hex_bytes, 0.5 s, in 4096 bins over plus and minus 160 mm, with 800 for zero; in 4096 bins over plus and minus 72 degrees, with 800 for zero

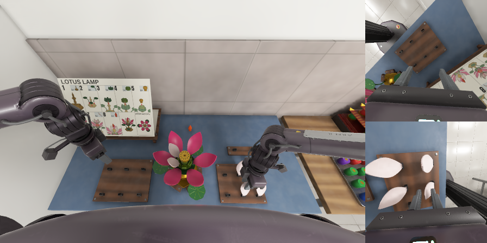R 276 668 146, -1 98 -22, -1 -22 -98, 24. L -298 508 218, 0 100 0, -68 0 73, 70. Base. Head 0 54. Camera 740, 0 81 58, 100 0 0

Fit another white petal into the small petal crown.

7F2800806800800800FFF8008008008008008005CE800800800800800
